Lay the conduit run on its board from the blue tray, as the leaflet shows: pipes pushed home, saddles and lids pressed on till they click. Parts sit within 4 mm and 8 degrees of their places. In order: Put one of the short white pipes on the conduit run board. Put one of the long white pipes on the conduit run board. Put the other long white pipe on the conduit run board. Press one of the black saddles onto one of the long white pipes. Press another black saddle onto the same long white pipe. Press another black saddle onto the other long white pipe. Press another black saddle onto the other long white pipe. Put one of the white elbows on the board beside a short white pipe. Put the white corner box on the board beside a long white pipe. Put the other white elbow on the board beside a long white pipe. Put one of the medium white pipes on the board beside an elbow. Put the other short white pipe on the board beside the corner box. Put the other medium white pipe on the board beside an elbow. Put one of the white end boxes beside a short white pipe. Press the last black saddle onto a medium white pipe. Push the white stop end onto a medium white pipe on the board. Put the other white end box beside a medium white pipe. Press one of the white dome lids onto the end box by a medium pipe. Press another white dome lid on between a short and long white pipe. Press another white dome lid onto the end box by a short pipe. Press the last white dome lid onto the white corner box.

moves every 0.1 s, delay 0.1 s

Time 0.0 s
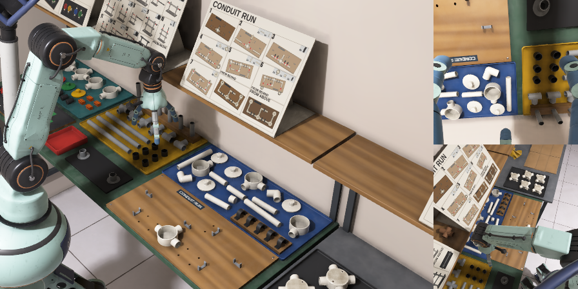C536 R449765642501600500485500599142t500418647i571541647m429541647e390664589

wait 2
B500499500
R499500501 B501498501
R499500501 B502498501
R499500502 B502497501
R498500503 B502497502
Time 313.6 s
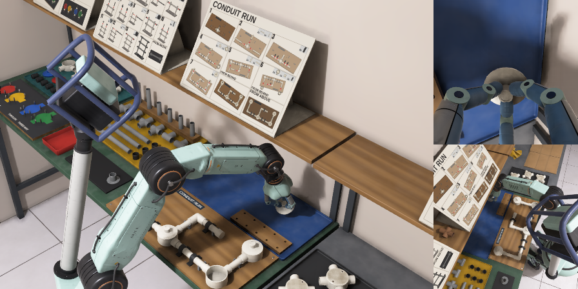C536 R554808593528592527594468511012t500487646i511507645m487509646e463730538

R467489458496507509500
R467489458494507511500
R467489459491508513500
R467489459488508515500
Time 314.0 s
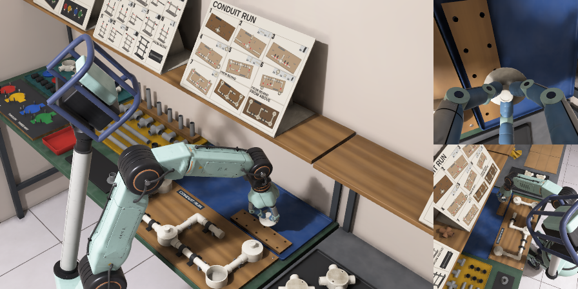C536 R539804574518597518598481502012t500487646i511507645m487509646e450723530

R467490458488508514500
R468491458490508512500
R466495457493508508500
R466500457496508504500
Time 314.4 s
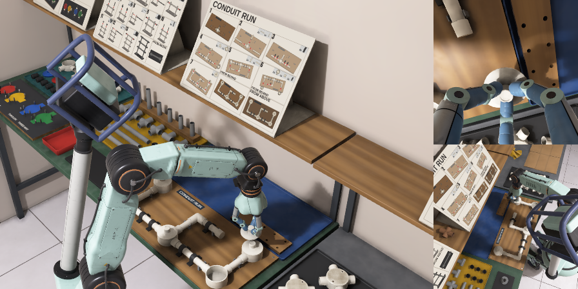C536 R526800558504600504600497493012t500487646i511507645m487509646e443720527

R466505457498508503500
R467509457499508502500
R468510459499508501500t500530479i467481471m535477468
R469509462499507501500
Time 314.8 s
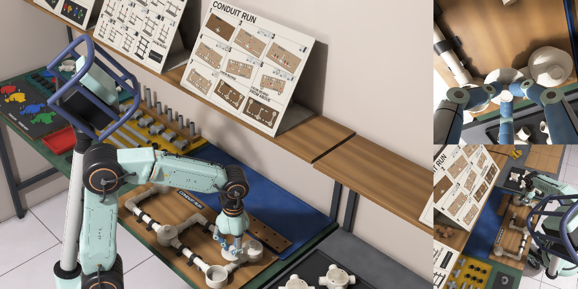C536 R510803536500600502598500480012t500487646i511507645m487509646e428717523

R476507470499506501500
R485505479499504501500
R493503489499502501500
Rt500528481i468482474m533478471
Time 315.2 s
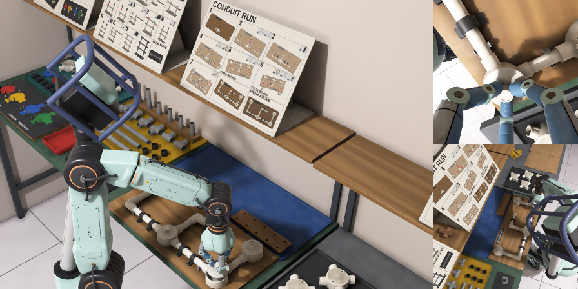C536 R500806524500600501596500472012t500487646i511507645m487509646e417716525

Rt500523486i474486481m528481478
R500500500t500522487i476487483m526482480
hold
R499500499499500500500
R499501498
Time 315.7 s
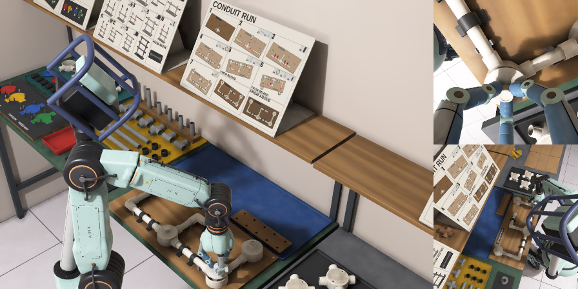C536 R500806524499600501596501472013t500487646i511507645m486509646e417716525

R499503498
R500505499
R500505500
R500505500
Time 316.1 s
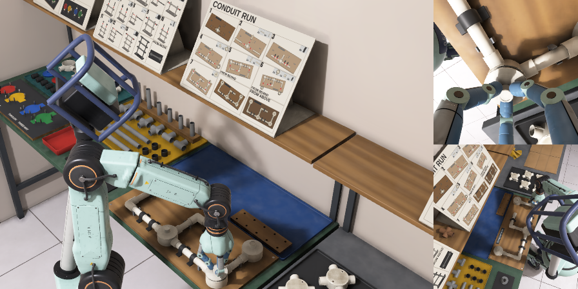C536 R500807523499600500596500472013t500487646i511507645m486509646e417716525

R500505500
R500505500
R500507500t500525485i473485480m530480476
R500509500t500528482i470483476m533478472
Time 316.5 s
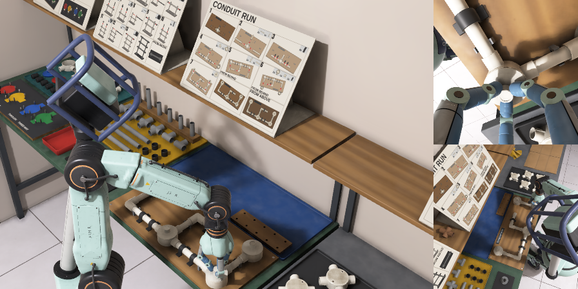C536 R500809523500600500596500472013t500487646i511507645m486509646e418716525

R500510500t500530480i467480470m535478469
R500512500
R501500500500500500500
R500500500
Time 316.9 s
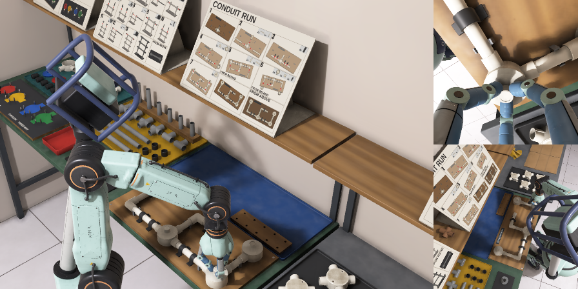C536 R500809523500600499596500472012t500487646i511507645m487509645e418716525

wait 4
R500500500
hold
hold
hold
R500500500
hold
hold
hold
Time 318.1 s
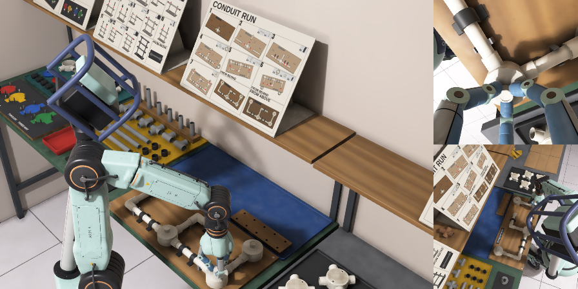C536 R500809523500600500596500472012t500487646i511507645m487509645e418716525

hold
Rt500516491i481489487m520487487
Rt500501500i499500500m501500500
Rt500498500i502501500m498501500
Rt500496500i503502500m497502500
Rt500492500i506503500m494503500
Rt500491500i507504500m493503500
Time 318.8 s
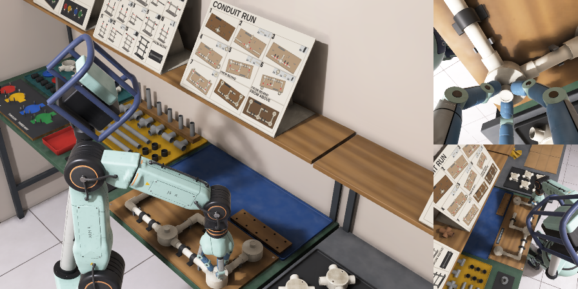C536 R500809523500600500596500472017t500485646i513509646m485511646e418716525

Rt500494500i506503501m496501500
Rt500498500i503501501
Rm500499501
hold
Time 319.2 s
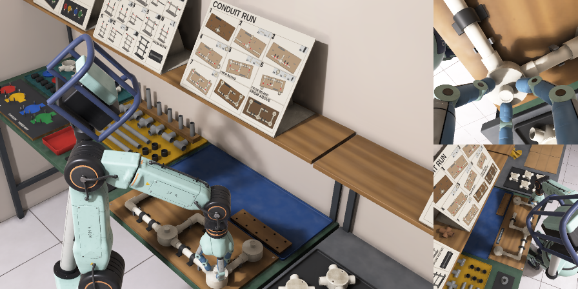C536 R500809523500600500596500472032t500476646i521512646m479513646e418716525

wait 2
R500492501t500493500i506503500m495503499
R499484503500501500500t500481500i516509500m484509499
R498481510500505500500t500480500i518510500m483510500
R498481518500511501500i513508500
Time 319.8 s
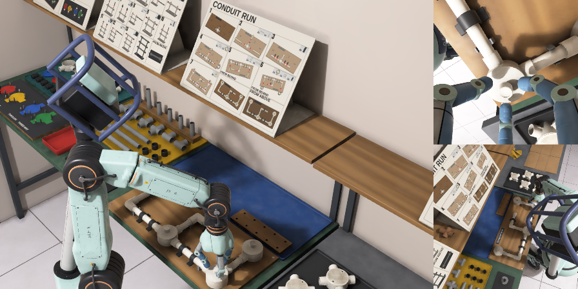C536 R500805524500600500596500472045t500469646i526515647m474515646e416716525

R498480528500516501500
R497477536500521500500
R497475541501523500500
R497475543501524500500
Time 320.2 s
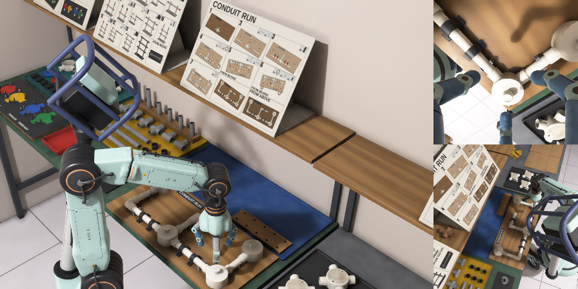C536 R499796536500600499587500450073t500455646i538522647m462522647e414716521

R497476543501524500500
R496475544501525500500
R496474544501525500500
R497474543501524500500
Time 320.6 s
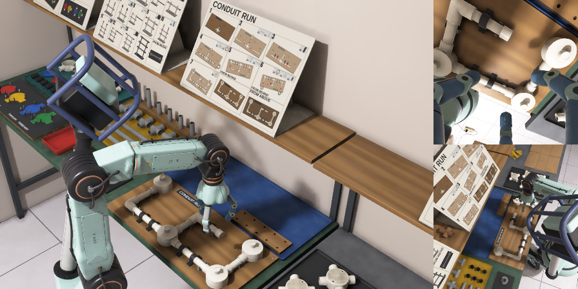C536 R497785555501600500563499422074t500455646i539523647m462523647e419716515

R497476541501523501500
R497479537501521501500
R498484528501516500500
R499489519501510500500
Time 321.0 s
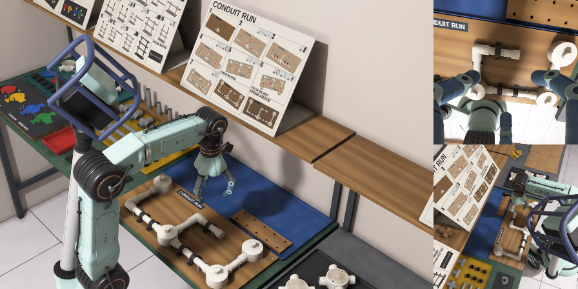C536 R495774572501600500533500406074t500455646i539523647m462523647e428716516

R500495510500505500500
R500499503
R500500500
hold
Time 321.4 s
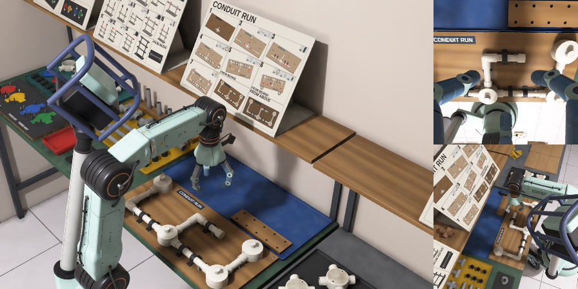C536 R495771578501600500524500403074t500455646i539523647m462523647e431717518

hold
hold
hold
hold
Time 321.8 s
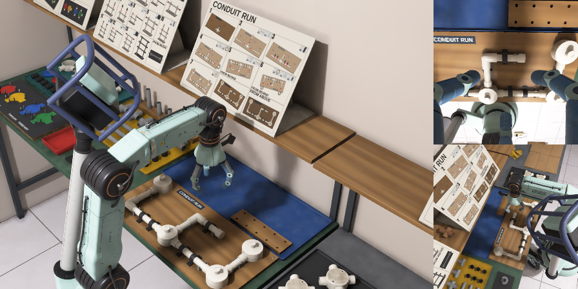C536 R495771578501600500524500403074t500455646i539523647m462523647e431717518

hold
hold
hold
hold
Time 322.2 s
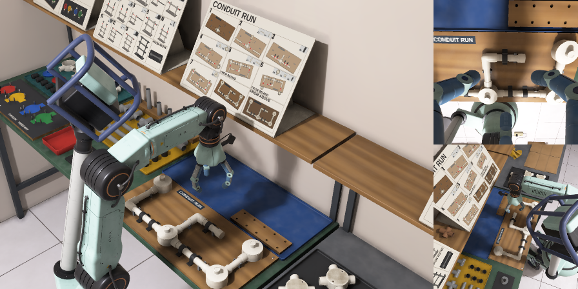C536 R495771578501600500524500403074t500455646i539523647m462523647e431717518

done
